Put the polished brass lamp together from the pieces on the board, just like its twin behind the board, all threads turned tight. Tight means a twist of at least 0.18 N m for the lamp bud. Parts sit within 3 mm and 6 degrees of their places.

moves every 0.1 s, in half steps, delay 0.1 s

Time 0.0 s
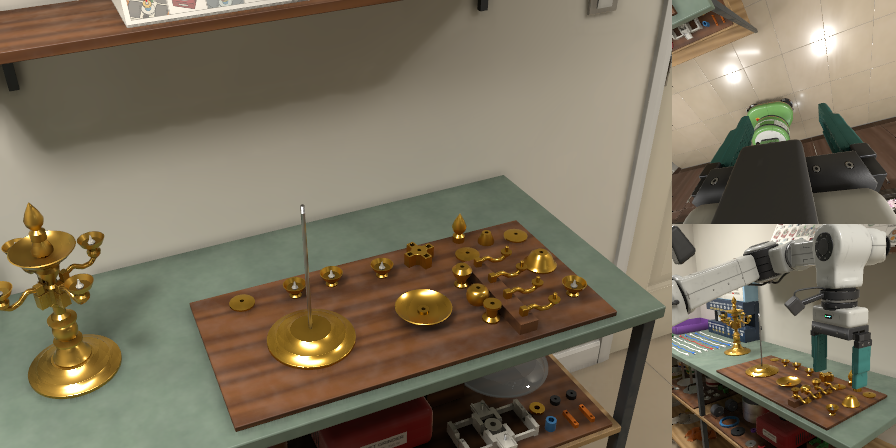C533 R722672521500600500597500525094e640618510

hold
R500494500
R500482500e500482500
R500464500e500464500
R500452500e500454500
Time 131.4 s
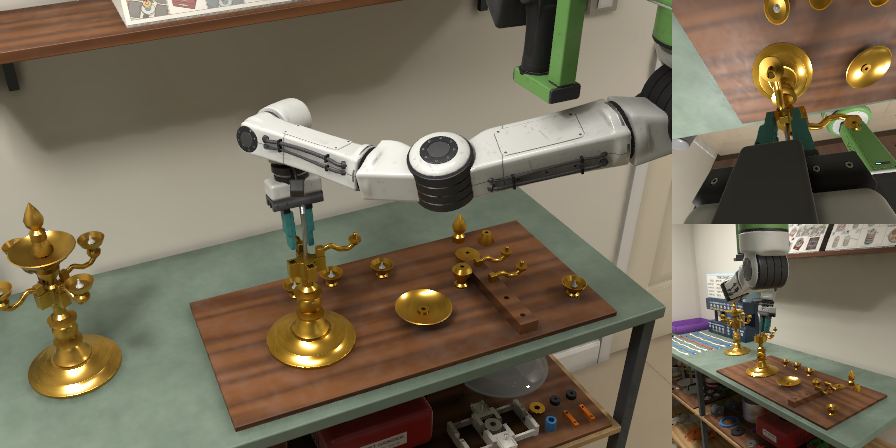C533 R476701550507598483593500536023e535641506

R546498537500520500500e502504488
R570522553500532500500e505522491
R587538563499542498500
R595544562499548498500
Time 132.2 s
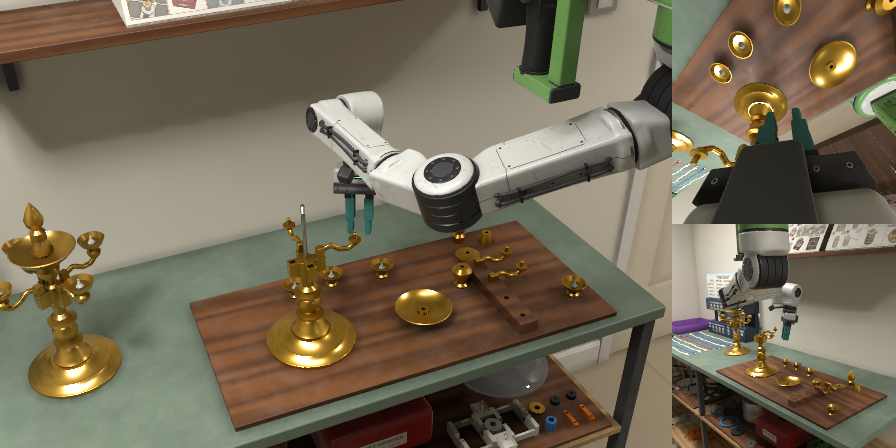C533 R510712570495598481597501475023e538652502

R616548518499576498500e512524486
R617548516500572500500e510524494
R619548515500564500500e509524501
R617546516499556498500
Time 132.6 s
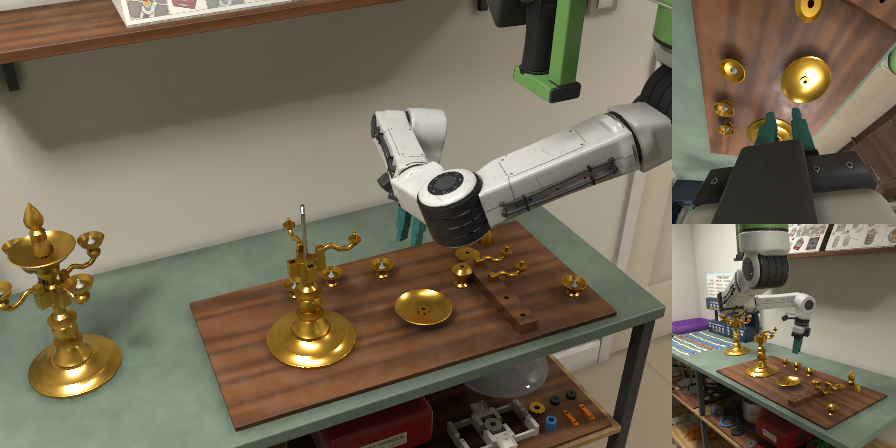C533 R535722574485598486570500428023e540657500

R617546516499544498500
R620548517500534500500
R610542515500526500500
R594536513500520500500
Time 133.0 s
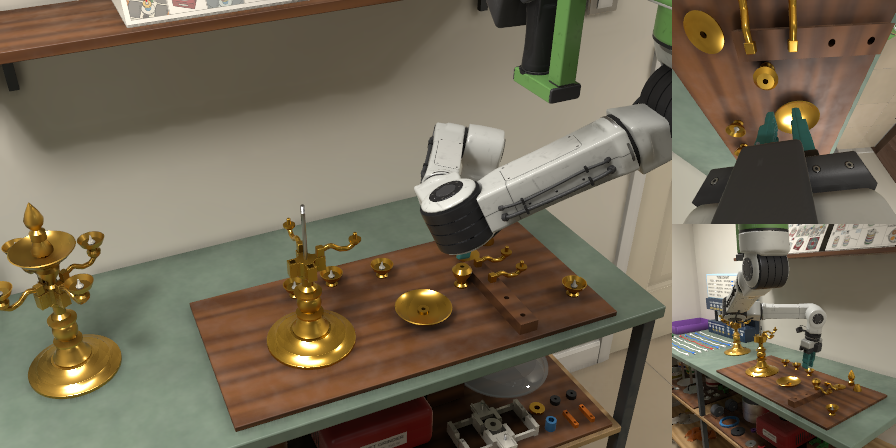C533 R560732578481598491545500410023e542664507

R568526508500514500500
R542516506
R519506503
R507502501500502500500
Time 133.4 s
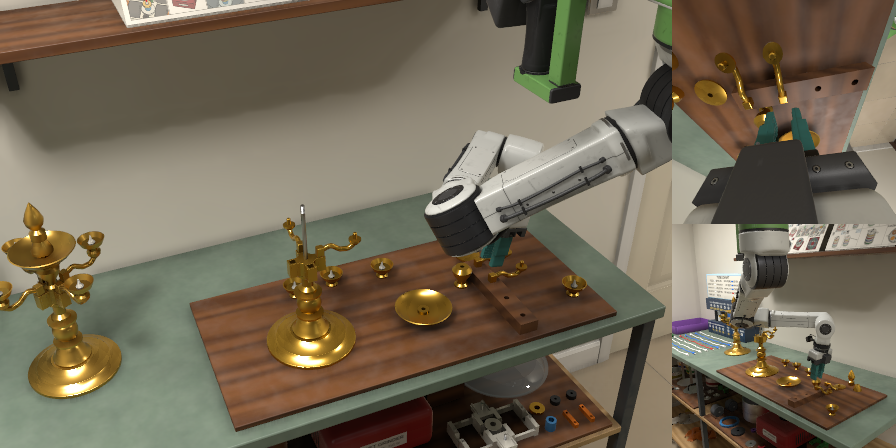C533 R572737579481598492537500407023e544668512

hold
hold
hold
hold
R500528500
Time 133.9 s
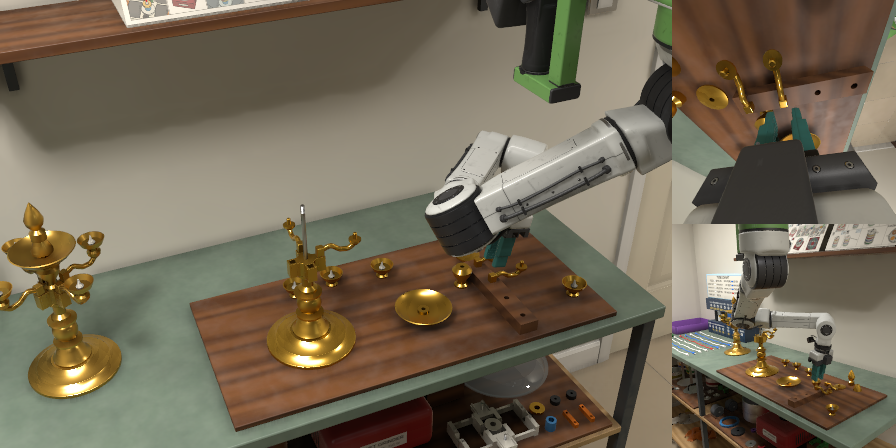C533 R573737579480598493536500407023e544668512

R500556500500502500500
R502556499
R502538499500502500500
R500520500
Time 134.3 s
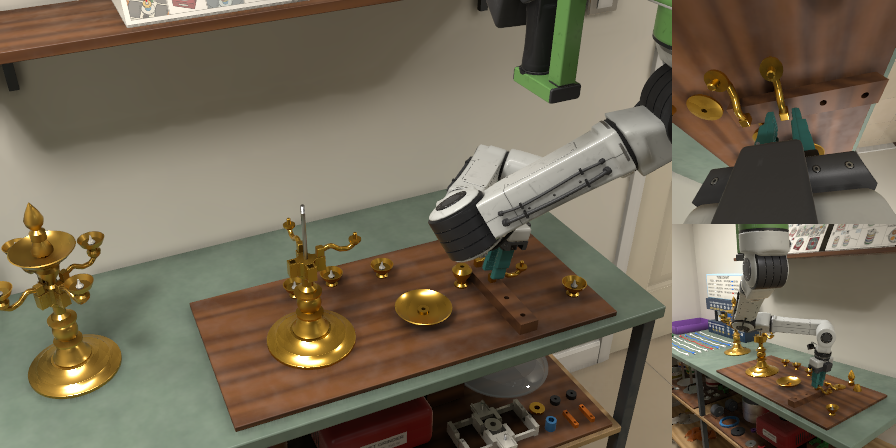C533 R573747579480598492535500406023e547672512

hold
R500500500
hold
hold
R500498500500500500477
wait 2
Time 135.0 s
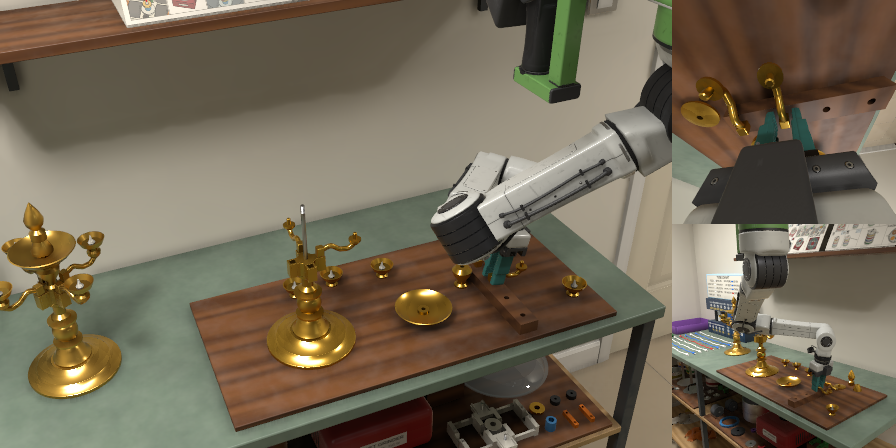C533 R573749579480598493535500406023e547672512

R502500499
hold
hold
R500484500
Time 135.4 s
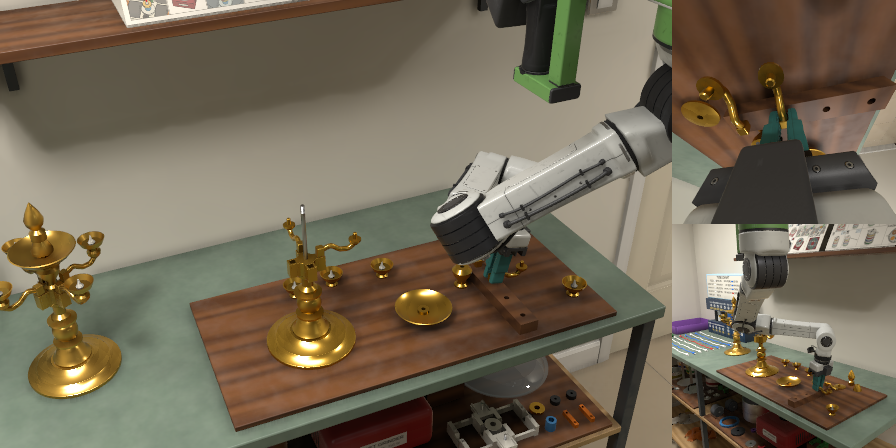C533 R573749579480598493535500406013e547672512

R500458500
R498432494
R493420483500498500500
R483428459500496500500
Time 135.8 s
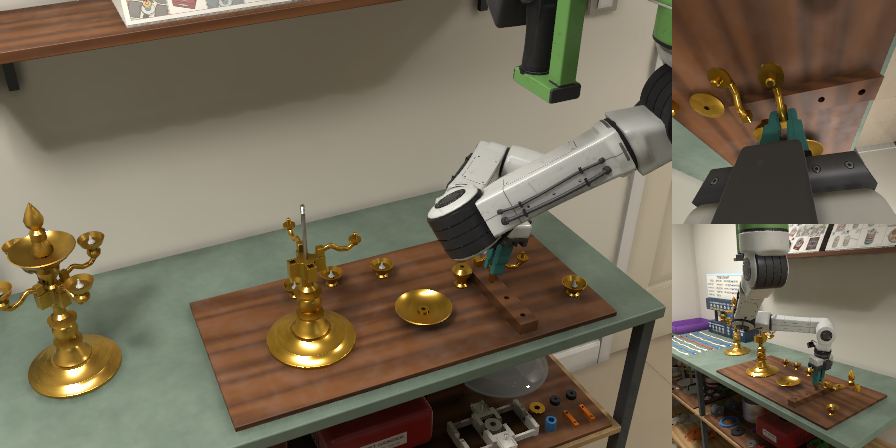C533 R573739579480598493535500406013e544667511

R472448429500492500500
R462470405500490500500
R457486392499488498500
R455492389497486499500
